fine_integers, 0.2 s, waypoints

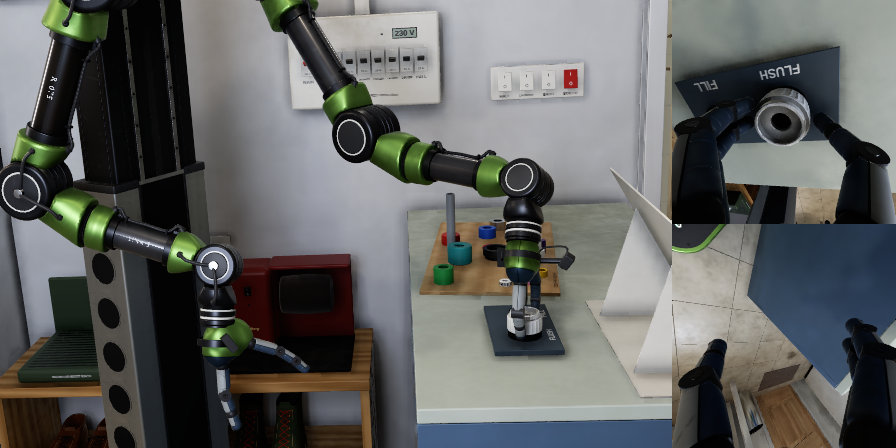R 295 -146 834, 47 28 -83, 42 76 50, 126, tips 0 -75 146, 12 74 147, -12 74 147. L 634 154 925, -4 17 -99, 24 -96 -17, 64, tips 0 41 145, 12 -40 147, -12 -40 147. Base. Camera 1228 -1220 1500, -56 79 -26, 82 57 -5
29536,-14563,83415,7703,25712,5985,12610,0,-7488,14558,1152,7368,14672,-1151,7368,14672,63415,15411,92473,-29470,-3640,300,6429,0,4131,14525,1152,-3984,14664,-1151,-4032,14695,0,0,0

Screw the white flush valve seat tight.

29550,-14546,83414,7706,25716,5986,12610,0,-7483,14560,1152,7361,14675,-1151,7361,14675,63408,15416,92455,-29474,-3617,291,6323,0,3925,14526,1152,-3801,14666,-1152,-3849,14696,2,3,2
